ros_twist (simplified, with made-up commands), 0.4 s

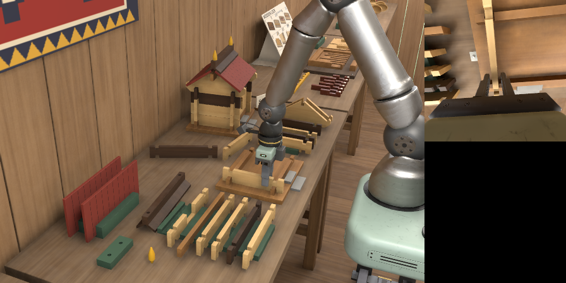R 397 -49 51, 0 0 -100, -1 -100 0, 24. Base. Camera 78 1155 787, 34 -83 -45, -92 -38 1

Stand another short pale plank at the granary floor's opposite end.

twist: {linear: {x: 0.007, y: -0.096, z: 0.141}, angular: {x: 0.00, y: 0.00, z: 0.00}}
gripper: {position: 0.024}
cmd_vel: {linear: {x: 0.000, y: 0.000}, angular: {z: 0.000}}
